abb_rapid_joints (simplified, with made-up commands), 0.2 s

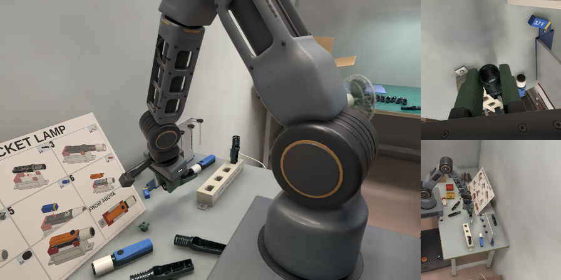R joints 12 28 131 -71 18 -20, 420 -133 103, 18 -34 -92, 95 -20 25, 24. Torso joints 577. Base. Camera 47 375 490, 41 -82 -40, -90 -44 0
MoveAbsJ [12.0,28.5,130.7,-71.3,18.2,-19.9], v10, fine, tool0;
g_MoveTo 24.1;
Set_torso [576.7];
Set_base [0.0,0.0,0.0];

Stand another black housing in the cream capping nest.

MoveAbsJ [17.8,25.2,132.8,-71.7,11.6,-17.4], v150, fine, tool0;
g_MoveTo 19.6;
